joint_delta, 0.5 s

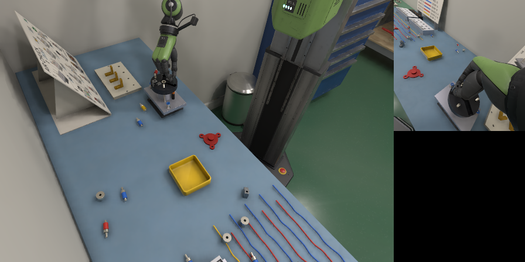R joints -44 117 128 -19 120, 418 -257 160, -3 25 -97, 99 17 1, 3, tips 15 32 124, 16 57 126, 7 45 63, -10 43 56. Torso joints 779. Base. Camera 967 276 758, -53 -38 -76, -64 77 6

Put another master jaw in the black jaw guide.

R502502502498502497t501508498i502491497m500500500r500500500 T494 B500500500
